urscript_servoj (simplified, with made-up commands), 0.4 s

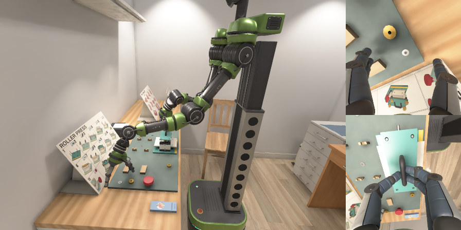R joints -48 14 98 -27 -85 -135, 450 126 1002, -4 0 -100, -100 0 4, 6, tips 0 -11 144, 12 11 146, -12 12 146. L joints 21 32 53 -26 -52 -138, 657 477 898, 0 0 -100, 61 79 0, 126, tips 0 75 145, 12 -74 147, -12 -74 146. Torso joints 750. Base. Camera 381 1142 1510, 2 -93 -37, -100 -4 3
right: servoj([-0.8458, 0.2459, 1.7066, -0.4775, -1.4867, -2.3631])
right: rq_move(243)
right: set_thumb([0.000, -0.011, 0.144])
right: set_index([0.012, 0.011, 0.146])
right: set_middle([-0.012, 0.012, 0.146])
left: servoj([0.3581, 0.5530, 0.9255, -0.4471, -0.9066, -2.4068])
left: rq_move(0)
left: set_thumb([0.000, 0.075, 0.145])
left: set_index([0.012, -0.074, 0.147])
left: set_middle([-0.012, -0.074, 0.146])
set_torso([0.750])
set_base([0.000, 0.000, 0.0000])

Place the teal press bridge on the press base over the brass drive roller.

right: servoj([-0.8455, 0.2376, 1.6808, -0.4791, -1.4556, -2.3470])
right: rq_move(255)
right: set_thumb([0.000, 0.011, 0.133])
right: set_index([0.012, -0.009, 0.135])
right: set_middle([-0.012, -0.009, 0.136])
left: set_thumb([0.000, 0.075, 0.146])
left: set_index([0.012, -0.074, 0.146])
left: set_middle([-0.012, -0.074, 0.147])
set_base([0.000, 0.000, -0.0005])
